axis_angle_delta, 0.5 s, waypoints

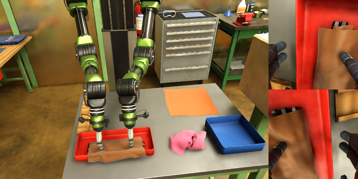R 706 -26 896, -21 0 -98, -98 -3 21, 100, tips 0 -60 145, 12 58 147, -12 57 147. L 691 101 897, -20 -2 -98, 97 10 -20, 100, tips 0 60 145, 12 -58 147, -12 -58 147. Base. Camera 1353 162 1560, -84 -4 -54, -3 100 -4

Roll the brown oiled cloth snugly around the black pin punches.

right position: -1.3 -0.2 -0.1; rotation: -0.08 1.00 -0.05 0.3; gripper: 10.0; thumb: 0.0 0.1 0.0; index: 0.0 0.0 0.0; middle: 0.0 0.0 0.0
left position: -1.4 -0.2 -0.2; rotation: -0.06 0.98 -0.17 0.5; thumb: 0.0 0.0 0.0; index: 0.0 0.0 0.0; middle: 0.0 0.0 0.0
base: 0.0 0.0 0.0
